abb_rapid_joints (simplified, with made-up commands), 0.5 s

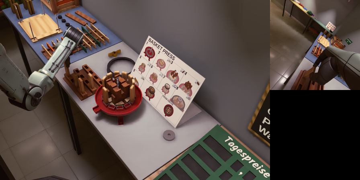R joints -51 10 95 32 -85 -58, 295 460 122, 0 1 -100, -37 93 1, 10, tips 20 35 148, 21 75 150, 8 53 86, -13 49 76. Torso joints 828. Base. Camera 371 -740 1103, 17 68 -72, 97 -23 0
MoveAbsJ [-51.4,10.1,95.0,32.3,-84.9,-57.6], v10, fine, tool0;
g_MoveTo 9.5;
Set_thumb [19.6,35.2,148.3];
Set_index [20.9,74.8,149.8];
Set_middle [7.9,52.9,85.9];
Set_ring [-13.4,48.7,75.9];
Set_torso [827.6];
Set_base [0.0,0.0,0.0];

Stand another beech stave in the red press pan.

MoveAbsJ [-51.0,11.7,104.0,32.0,-93.5,-51.6], v150, fine, tool0;
g_MoveTo 0.0;
Set_thumb [20.6,46.5,145.6];
Set_index [22.2,64.3,146.8];
Set_middle [8.0,53.0,79.2];
Set_ring [-13.4,49.8,71.0];
Set_base [0.1,0.0,0.0];
